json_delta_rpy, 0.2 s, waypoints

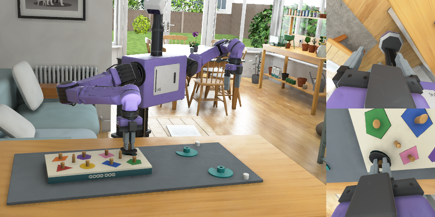R 346 -475 78, 0 0 -100, -41 -91 0, 13. L 350 280 228, 0 0 -100, 0 -100 0, 94. Base. Camera 1431 -1552 658, -62 74 -26, 75 66 5

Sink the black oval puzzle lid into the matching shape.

{"right": {"position": {"x": -0.7, "y": -0.6, "z": -10.8}, "rotation": {"roll": -0.2, "pitch": -0.1, "yaw": 0.9}, "grip": 0.00}, "left": {"position": {"x": -0.3, "y": -0.1, "z": -0.2}}}
